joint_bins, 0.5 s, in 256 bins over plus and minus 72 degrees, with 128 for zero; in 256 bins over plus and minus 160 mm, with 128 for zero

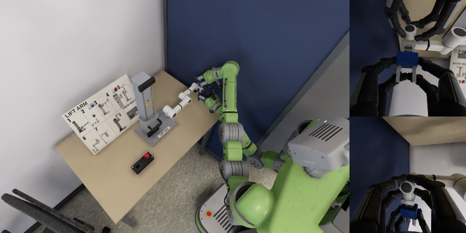R joints -6 -6 32 101 -8 -53 -58, 681 -200 901, 98 -16 -11, 16 99 0, 0, tips 19 -7 141, 18 5 140, -18 19 145, -18 -16 144. L joints -41 68 24 30 118 107 98, 704 -196 998, 68 2 -74, -11 99 -7, 37, tips 18 25 146, 18 -28 146, -18 -5 139, -18 4 140. Torso joints 489. Base. Camera 165 486 1860, 41 -37 -83, -65 -76 2

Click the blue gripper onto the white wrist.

128 128 128 128 128 128 128 0 128 127 128 128 129 129 128 129 129 128 127 129 127 126 127 129 127 127 129 44 128 128 128 128 128 128 128 128 128 128 128 128 128 128 128 128
